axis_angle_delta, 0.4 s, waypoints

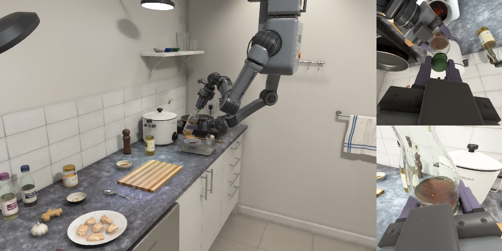R 550 -29 178, 95 31 -4, 31 -92 26, 68. L 469 -18 310, 47 -10 -88, 47 87 15, 31. Base. Camera -234 1686 708, 40 -87 -28, -91 -42 1

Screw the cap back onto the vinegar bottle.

right position: 0.0 0.0 0.1; rotation: 0.74 -0.56 0.38 0.1; gripper: 5.8
left position: 0.0 -0.1 -0.1; rotation: -0.40 0.91 -0.13 0.2; gripper: 0.0
base: 0.0 0.0 0.0
